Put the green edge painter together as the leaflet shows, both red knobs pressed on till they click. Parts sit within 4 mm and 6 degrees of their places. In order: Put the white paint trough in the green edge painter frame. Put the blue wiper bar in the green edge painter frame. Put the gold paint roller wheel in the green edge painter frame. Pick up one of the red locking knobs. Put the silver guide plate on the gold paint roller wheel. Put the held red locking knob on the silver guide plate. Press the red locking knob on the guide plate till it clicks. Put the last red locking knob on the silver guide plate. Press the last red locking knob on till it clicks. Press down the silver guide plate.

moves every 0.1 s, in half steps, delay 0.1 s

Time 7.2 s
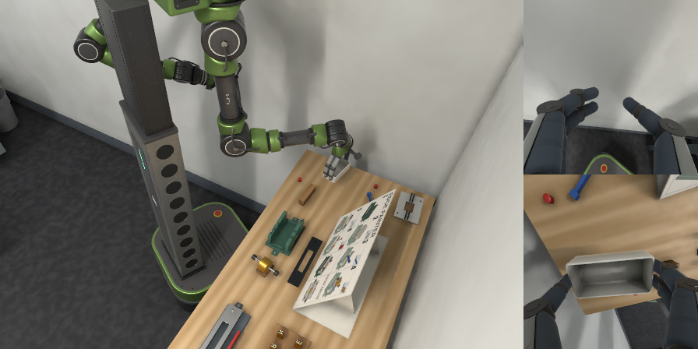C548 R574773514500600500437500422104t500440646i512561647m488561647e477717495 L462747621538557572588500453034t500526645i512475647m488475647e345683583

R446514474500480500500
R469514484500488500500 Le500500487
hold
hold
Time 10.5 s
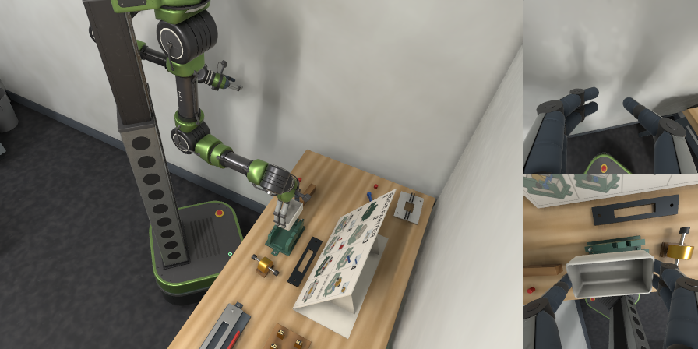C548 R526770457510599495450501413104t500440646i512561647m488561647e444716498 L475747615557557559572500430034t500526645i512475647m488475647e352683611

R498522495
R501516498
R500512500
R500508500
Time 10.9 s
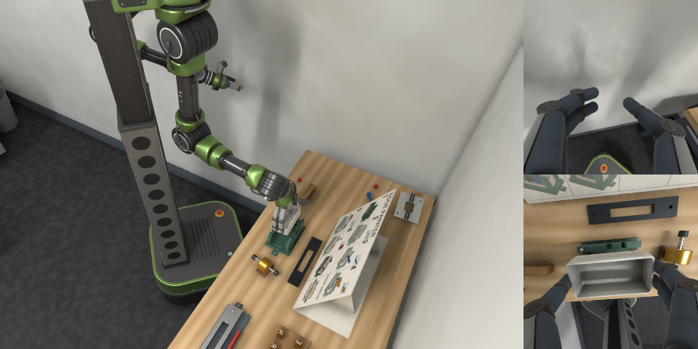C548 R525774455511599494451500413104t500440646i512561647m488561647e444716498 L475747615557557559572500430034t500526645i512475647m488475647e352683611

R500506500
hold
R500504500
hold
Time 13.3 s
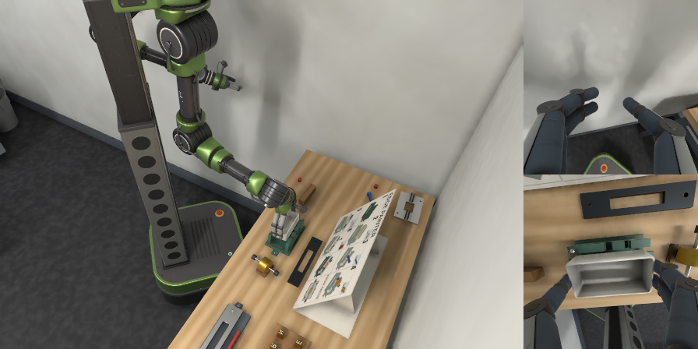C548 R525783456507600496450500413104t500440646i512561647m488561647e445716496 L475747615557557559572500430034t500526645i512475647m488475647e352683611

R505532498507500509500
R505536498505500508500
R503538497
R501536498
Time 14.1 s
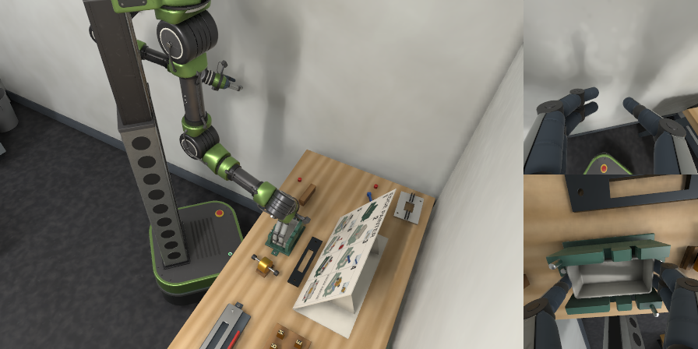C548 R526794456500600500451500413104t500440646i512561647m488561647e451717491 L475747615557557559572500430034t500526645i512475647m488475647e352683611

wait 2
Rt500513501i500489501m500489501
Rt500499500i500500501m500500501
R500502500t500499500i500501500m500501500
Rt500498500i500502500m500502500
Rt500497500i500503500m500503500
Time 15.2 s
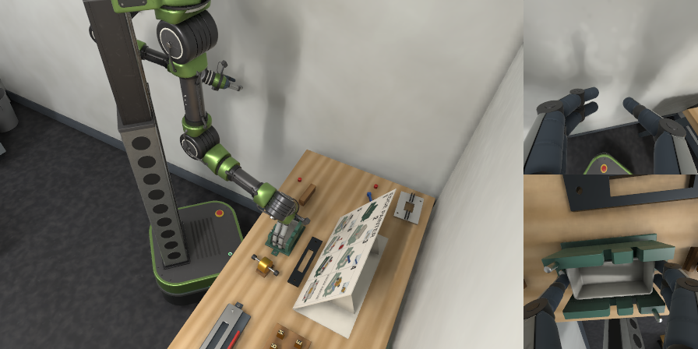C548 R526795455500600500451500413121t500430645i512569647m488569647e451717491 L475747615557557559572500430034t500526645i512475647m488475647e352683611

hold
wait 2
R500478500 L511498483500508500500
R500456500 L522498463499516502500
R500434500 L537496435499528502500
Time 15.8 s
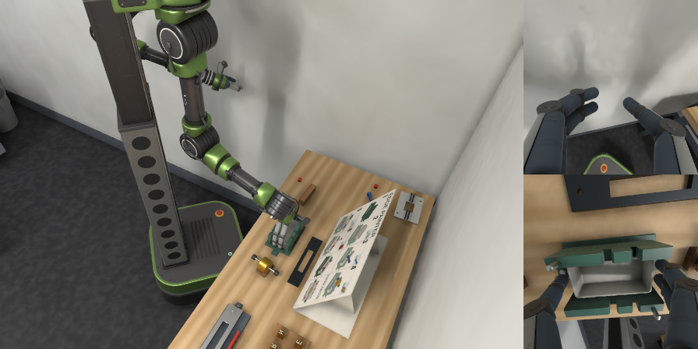C548 R526792455500600500451500413122t500430645i512569647m488569647e451717492 L476747613559557557569500428034t500526645i512475647m488475647e354683615

R502426501t500504500i500496500m500496500 L547496413499534502500
R509428499496504494500t500512500i500488500m500488500 L553496396500540500500
R520436499490506488500t500512500 L555496386498542499500
R534450495482510479500t500511500i500489500m500489500 L554496383500542500500
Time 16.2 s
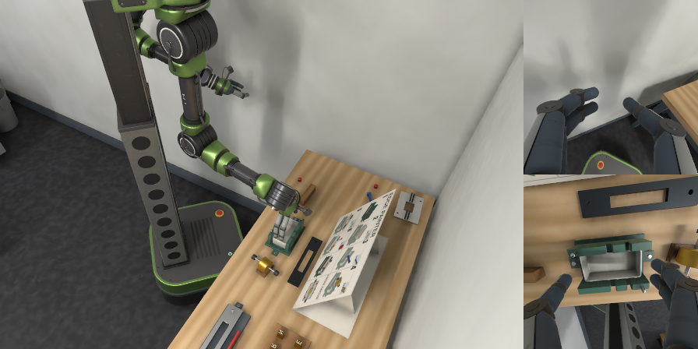C548 R527780455503600497449499414102t500440646i512559647m488559647e448717494 L485746597570558543552500415034t500526645i512475647m488475647e367690631

R543460492477514470500t500511500i500489500m500489500 L552496381500542500500
R550464491473516464500t500511500i500489500m500489500 L552496381500542500500
R554464492471516464500t500511500i500489500m500489500 L554494381498544499500
R556462493471516464500t500511500i500489500m500489500 L556494382498544499500
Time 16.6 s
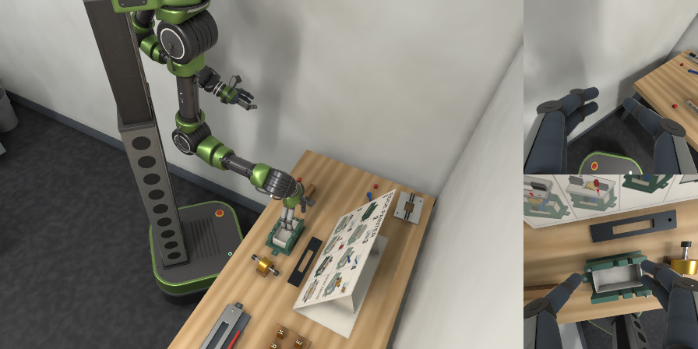C548 R536773454520596482442497419076t500453646i512546647m488547647e442716497 L495746576578558525530501405034t500526645i512475647m488475647e378698629

R557462491471516464500t500511500i500488500m500488500 L556494382498544499500
R554462492471514462500t500512500i500488500m500488500 L555494386498542499500
R550462491471514462500t500512500i500488500m500488500 L551496391498542499500
R543466494473514464500t500512500i500488500m500488500 L542496409498536499500
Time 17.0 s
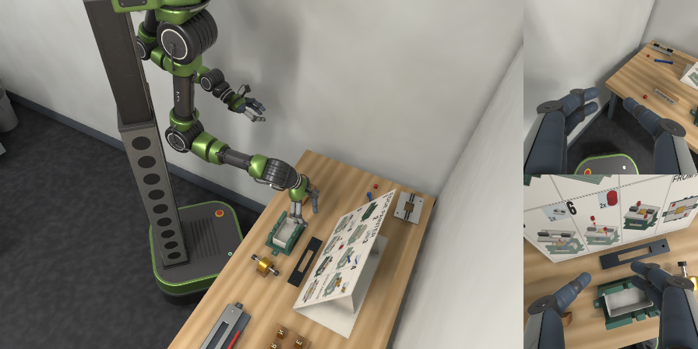C548 R545768452535587466435497424052t500465646i512534647m488534647e438715498 L504745559582557508509500400034t500526645i512475647m488475647e385705623

R536466494475514465500t500505500i500495500m500495500 L531496433500528500500
R527472497477512470500t500507498i500494499m500494499 L517496459
R518478498483508477500t500504500i500496500m500496500 L507498481500508500500
R511486500488504485500t500505499i500496499m500496499
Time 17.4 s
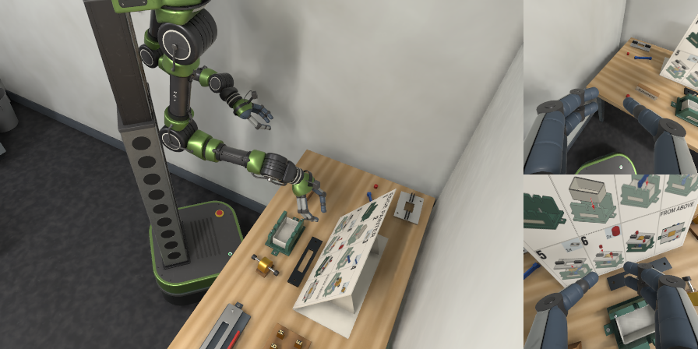C548 R552762451548572450428500430031t500476645i512524647m488524647e432714498 L509745548582557495494500400034t500526645i512475647m488475647e393710617

Rt500513496i500489497m500490497
Rt500503499i500497499m500497499
Rt500509497i500492498m500492498
R498500499t500494503i500503502m500503502
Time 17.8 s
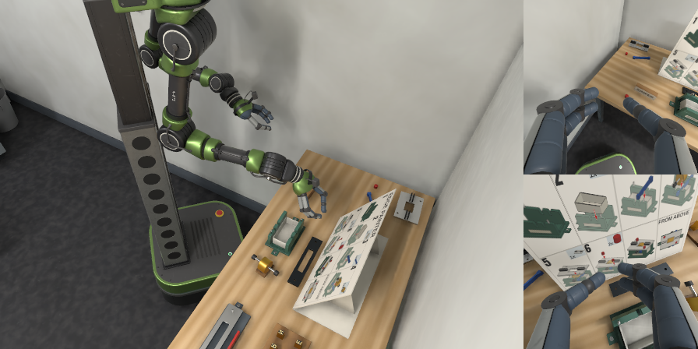C548 R552761451550569448428500431018t500483643i512518645m488519645e431714498 L509745548582557495493500400034t500526645i512475647m488475647e393710616

Rm500503502
B503503500
B511511499
Rt500499500 B522522499
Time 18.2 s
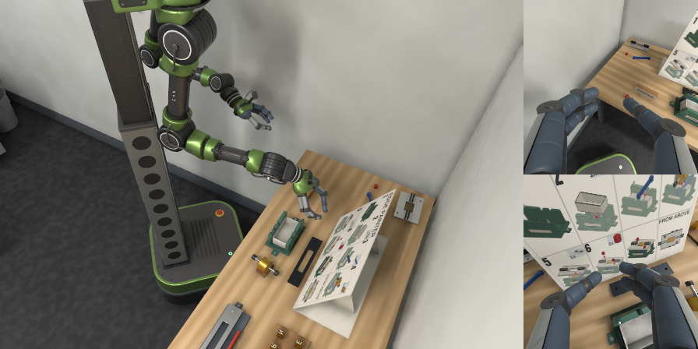C548 R553761452550569449428501431025t500478646i512520647m488521647e433714501 L510744549582557495493501400034t500526645i512475647m488475647e395710619

B532531498
B537536498
B537537498
B533533498
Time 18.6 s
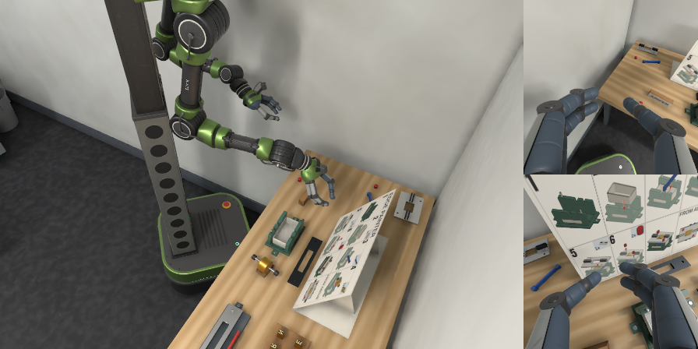C548 R564761471550569448428500431026t500478646i512521647m488521647e442714518 L521745568582557494493500400034t500526645i512475647m488475647e405710637

B524524498
B512512499
hold
hold
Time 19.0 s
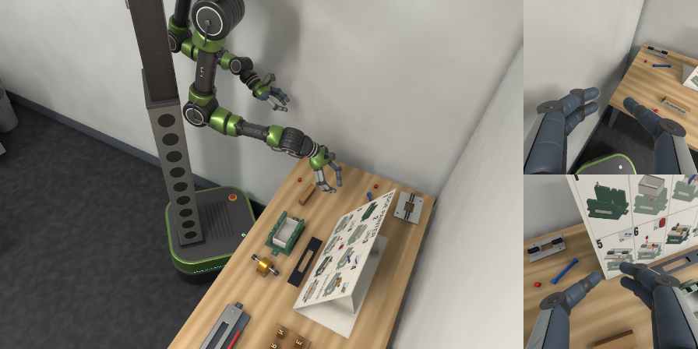C548 R568761480549569447427500431026t500478646i512521647m488521647e447714527 L526745577582557493492499400034t500526645i512475647m488475647e411710646

hold
hold
hold
hold
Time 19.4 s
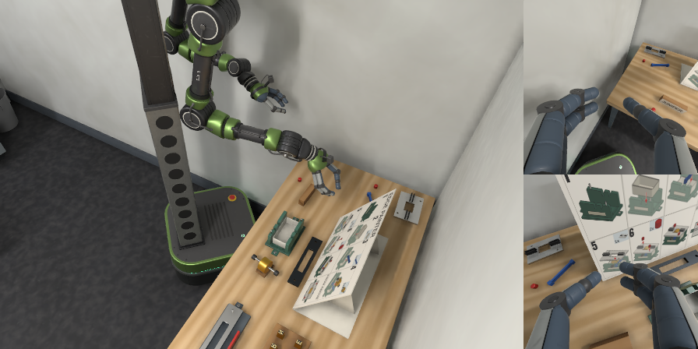C548 R567761477550569448427500431026t500478646i512521647m488521647e447714526 L525745575582557494492500400034t500526645i512475647m488475647e410710645

hold
hold
hold
hold
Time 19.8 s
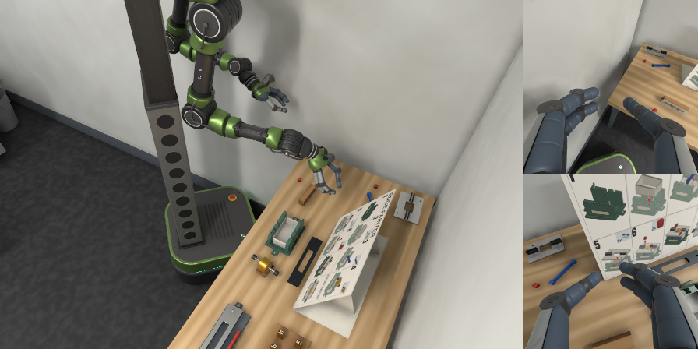C548 R568761478550569448427500431026t500478646i512521647m488521647e447714527 L526745575582557494492500400034t500526645i512475647m488475647e410710645

hold
hold
hold
R500504500 L499504502
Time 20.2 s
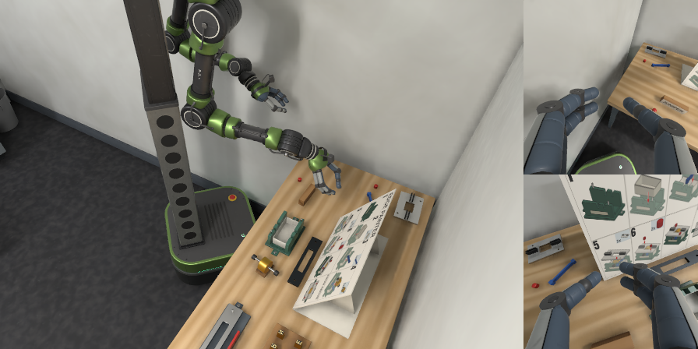C548 R568761478550569448427500431026t500478646i512521647m488521647e447714527 L526745575582557494492500400034t500526645i512475647m488475647e410710645

R498518499e500518500 L498518499e500518500
R498536499e500536500 L498538499e500536500
R498554499e500550500 L498554499e500550500
R500560500e500554500 L500560500e500554500
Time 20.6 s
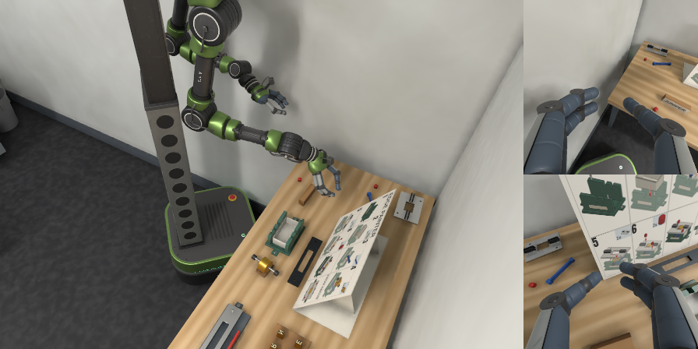C548 R567766478550569448427500431026t500478646i512521647m488521647e447719527 L525750575582557494492500400034t500526645i512475647m488475647e410714645

R500558500e500554500 L500558500e500554500
R500548500e500554500 L500548500e500554500
R497530501e497542501 L498530499e500542500
hold
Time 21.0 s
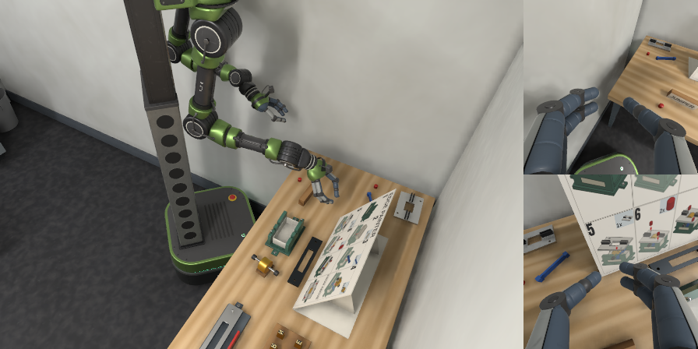C548 R568775478550569448427500431026t500478646i512521647m488521647e447725526 L526758575582557494492500400034t500526645i512475647m488475647e410721645

hold
R500500500
hold
hold
hold
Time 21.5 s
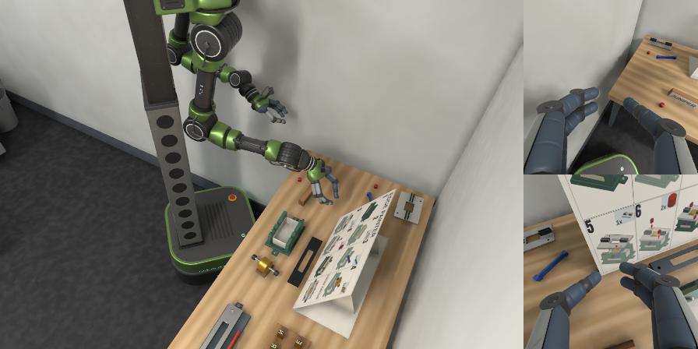C548 R568775478550569448427500431026t500478646i512521647m488521647e447728527 L525759575582557494492500400034t500526645i512475647m488475647e410724645

R512498509505506504500
R525496518512512509500
R547496530519520513500
R559494537524526515500
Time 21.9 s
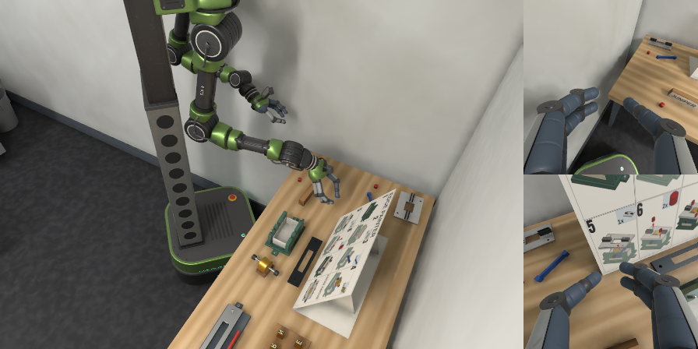C548 R570775480545573448425501434026t500478646i512521647m488521647e451730524 L525759575582557494492500400034t500526645i512475647m488475647e410724645

R570494543530530517500
R573492544532532518500
R576494543533534521500
R577494541533534521500
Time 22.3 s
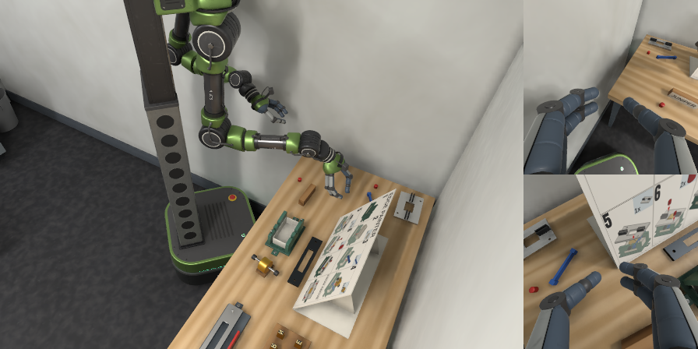C548 R580775486531583454416502446026t500478646i512521647m488521647e463731519 L526759575582557494492500400034t500526645i512475647m488475647e410724645

R579496533533532521500
R580500525532532518500
R579502516532532518500
R576504507534532519500
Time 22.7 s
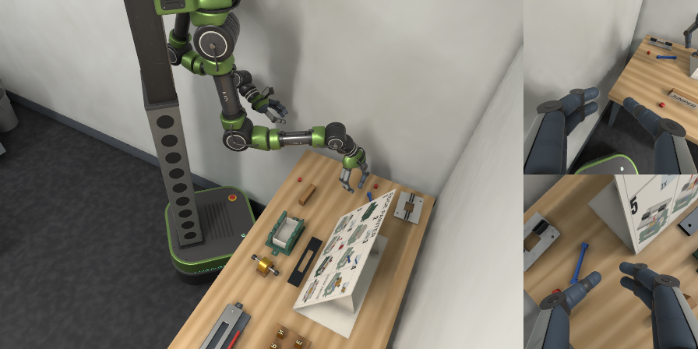C548 R593775492513593466407499464026t500478646i512521647m488521647e484730516 L526759575582557494492500400034t500526645i512475647m488475647e410724645

R573504499534532517500
R569502493532532516500
R562500493531532516500
R553500494527532514500
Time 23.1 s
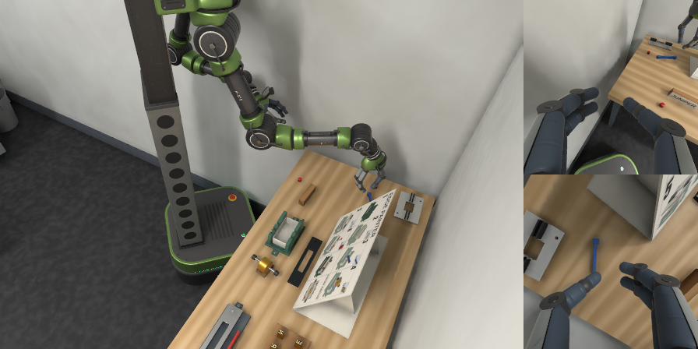C548 R607776493496599486402493484026t500478646i512521647m488521647e509722511 L526759575582557494492500400034t500526645i512475647m488475647e410724645

R538510495521526512500
R524522498514518507500
R511528500
R502528501
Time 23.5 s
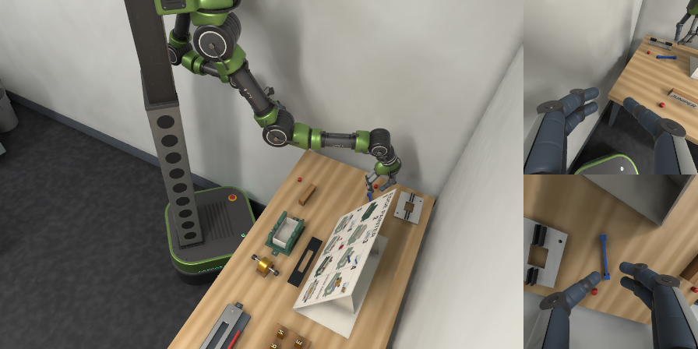C548 R613778493488599498401488496026t500478646i512521647m488521647e517718509 L526759575582557494492500400034t500526645i512475647m488475647e410724645

R499520502
R497514501
hold
R498504499
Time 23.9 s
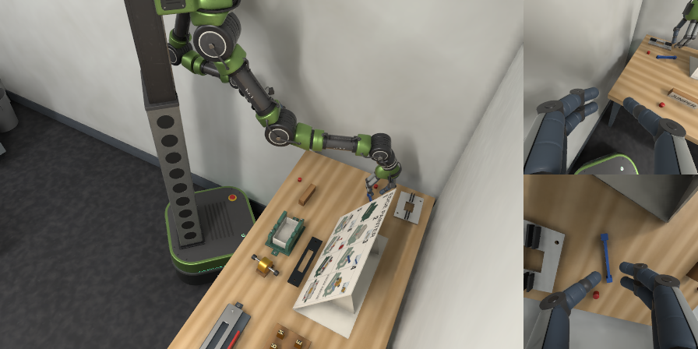C548 R614783493488599500401488498026t500478646i512521647m488521647e519717508 L526759575582557494492500400034t500526645i512475647m488475647e410724645

hold
hold
R497498501
hold
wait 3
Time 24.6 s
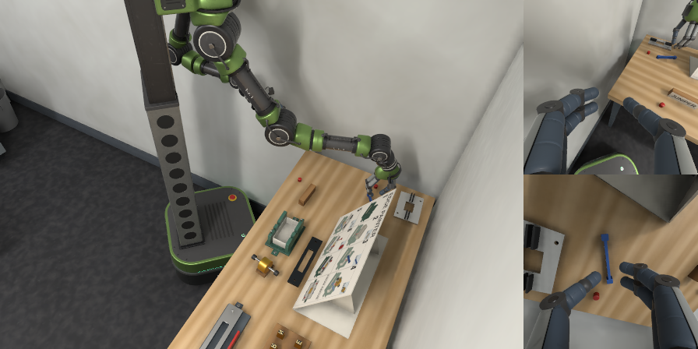C548 R614783493488599500401488498026t500478646i512521647m488521647e519717508 L526759575582557494492500400034t500526645i512475647m488475647e410724645

R496496500
hold
hold
R497496501
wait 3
R497514501
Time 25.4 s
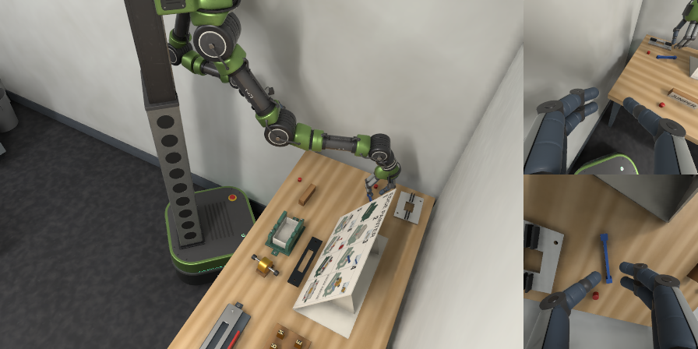C548 R614783493488599500401488498026t500478646i512521647m488521647e518717508 L526759575582557494492500400034t500526645i512475647m488475647e410724645

R497532503
R497552503
R497560503
R497560503
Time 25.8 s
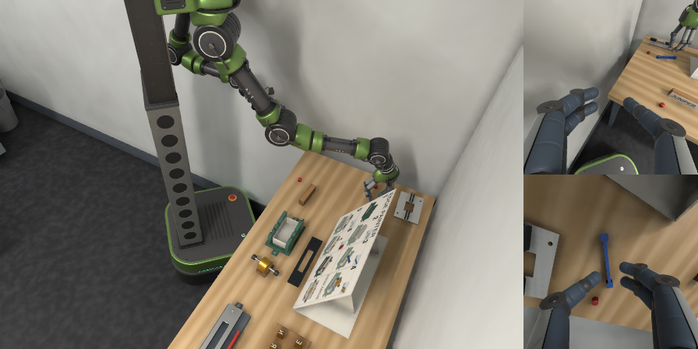C548 R613790493487599500401487497026t500478646i512521647m488521647e519716508 L526759575582557494492500400034t500526645i512475647m488475647e410724645

R497552503
R497538503
R497528501t500505500i500495500m500496500
R497518501m500495500
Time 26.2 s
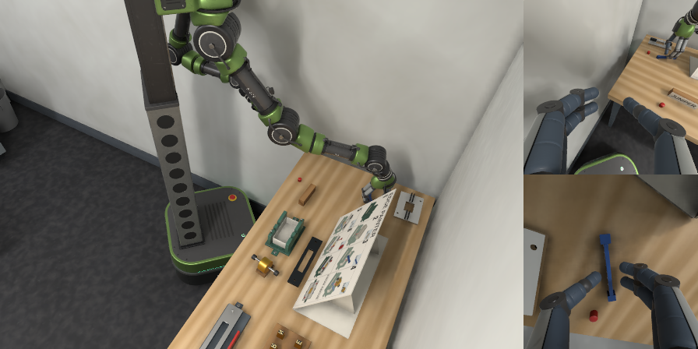C548 R613798493487599500401487498025t500478646i512520647m488521647e521715508 L526759575582557494492500400034t500526645i512475647m488475647e410724645

R497514501t500505500i500494500m500495500
Rt500505500i500494500m500495500
Rt500505500i500494500m500495500
Rt500505500i500494500m500495500
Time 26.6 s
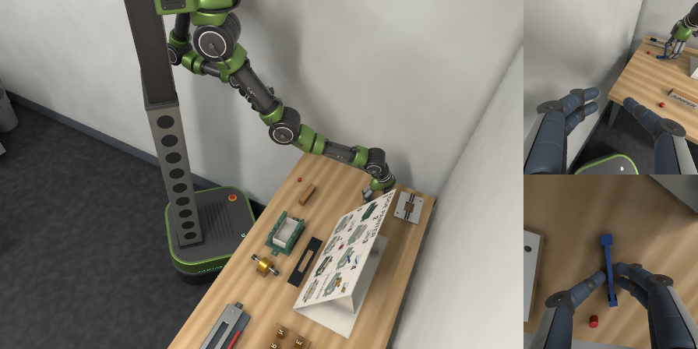C548 R613800493488599500401488497010t500486646i512513647m488514647e522715508 L526759575582557494492500400034t500526645i512475647m488475647e410724645

Rt500505500i500494500m500494500
Rt500505500i500494500m500494500
Rt500501500i500499500m500494500
Rt500505498i500495498m500496498
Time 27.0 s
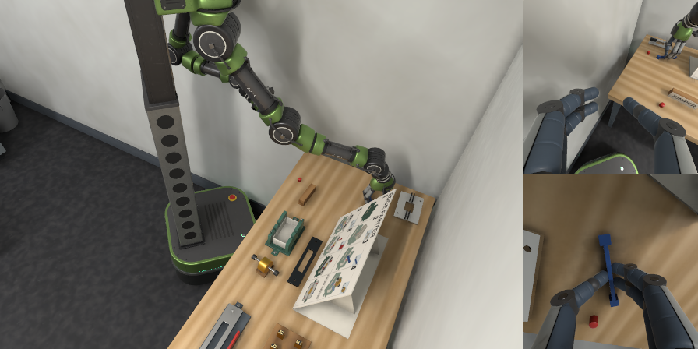C548 R613800493488599500401488498003t500489646i512509648m488509648e522715508 L526759575582557494492500400034t500526645i512475647m488475647e410724645

Rt500515492i500487494m500489494
Rt500524486i500481490m500483490
Rt500525485i500479489m500481490
Rt500524486
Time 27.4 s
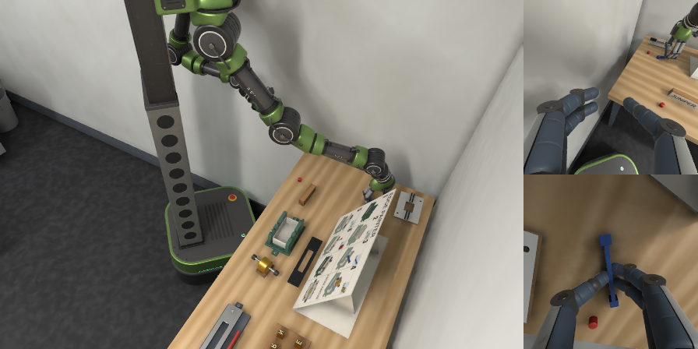C548 R613800493488599500401488498000t500491644i512507647m488508646e522715508 L526759575582557494492500400034t500526645i512475647m488475647e410724645

Rt500523487
hold
hold
R498476499
R497452501
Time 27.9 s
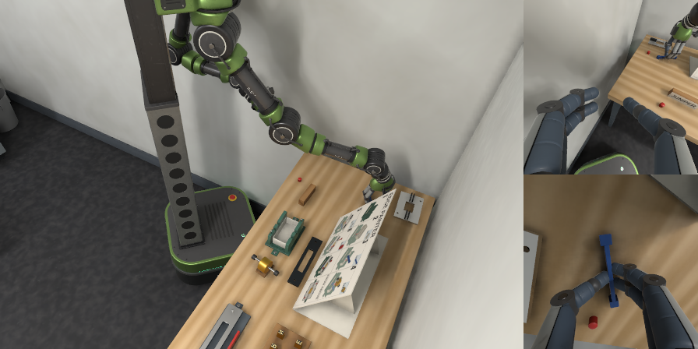C548 R613799493488599500401488498000t500491644i512507647m488508646e522715508 L526759575582557494492500400034t500526645i512475647m488475647e410724645

R490424503
R480408508498496499500
R456400520498490499500
R433402533498486499500
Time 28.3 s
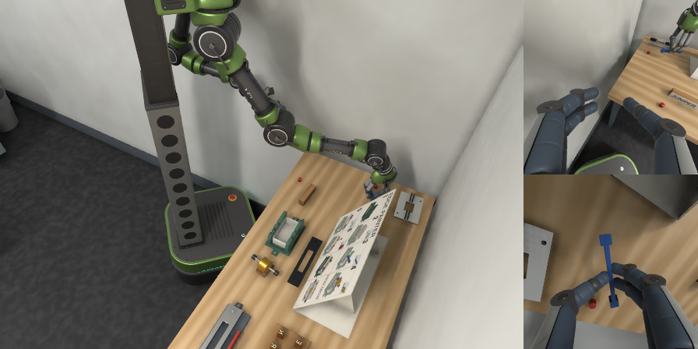C548 R612788494488599499401488496000t500491644i512507647m488508646e517718509 L526759575582557494492500400034t500526645i512475647m488475647e410724645

R406414540498480499500
R388430538498476499500
R374448524499474502500
R368462505499474502500
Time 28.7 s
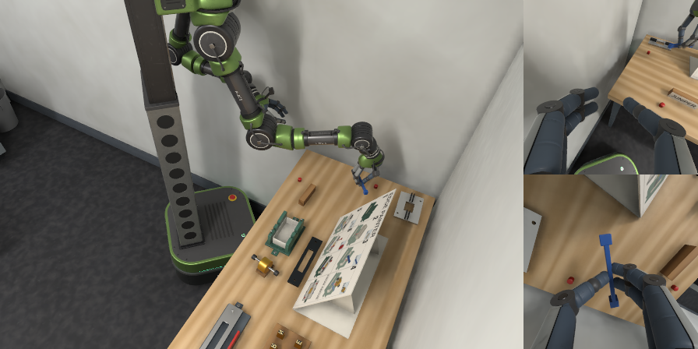C548 R594773500490599496402489483000t500491644i512507647m488508646e498727513 L526759575582557494492500400034t500526645i512475647m488475647e410724645

R370478478499474502500
R375492452501474503500
R386508428501472503500
R396518411501472503500
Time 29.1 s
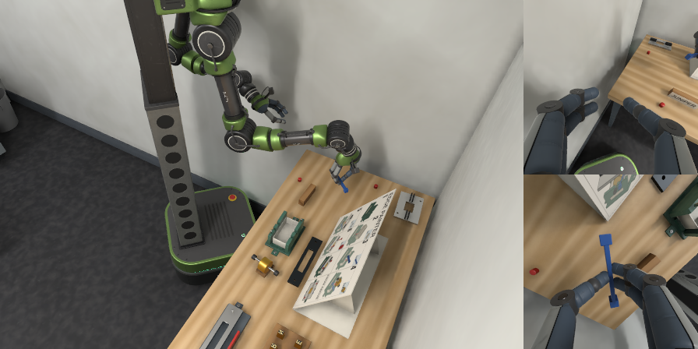C548 R573771494490599495406489468000t500491644i512507647m488508646e481731514 L526759575582557494492500400034t500526645i512475647m488475647e410724645

R405522405501472503500
R412522408501474503500
R428518422502478501500
R445514441502484501500
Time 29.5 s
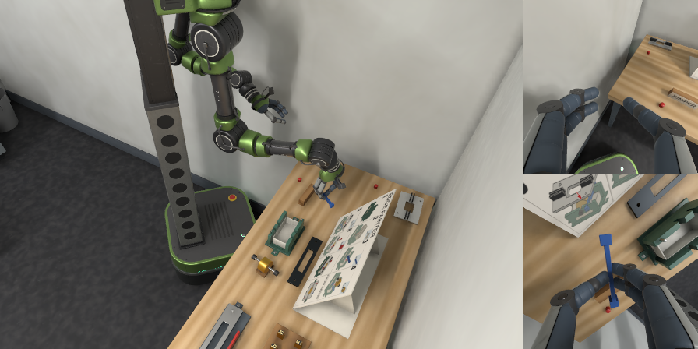C548 R558774478490599494412488454000t500491644i512507647m488508646e474731515 L526759575582557494492500400034t500526645i512475647m488475647e410724645

R466508466
hold
L499500502
hold
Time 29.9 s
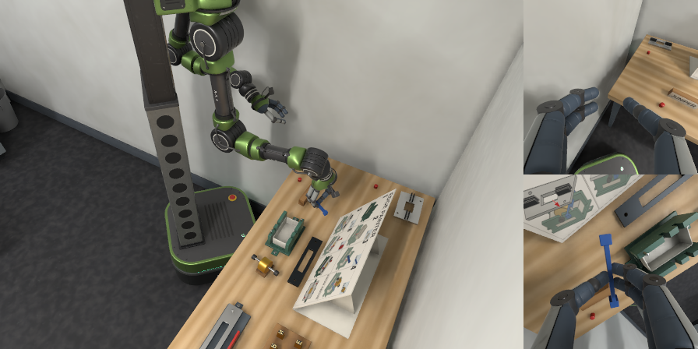C548 R554776474490599495414489451000t500491644i512507647m488508646e473731515 L526759575582557494492500400034t500526645i512475647m488475647e410724645

hold
hold
R498494499 L497494501
R498480499e500484500 L497480501e500482500
R498462499t500522488i500479488e500466500 L497462501e500464500
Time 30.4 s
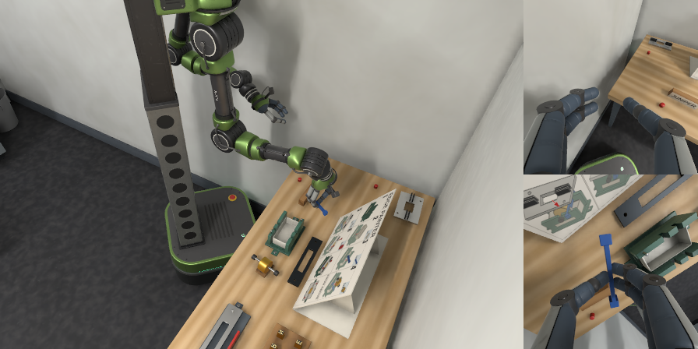C548 R554775474490599494414488451000t500491644i512507647m488508646e473731515 L526759575582557494492500400034t500526645i512475647m488475647e410724645

R499444502e500450500 L498446499e500450500
R499438502e501446498 L498440499e500446500
R497438501e501446498 L498440499e500446500
R498450499e500446500 L497450501e500446500
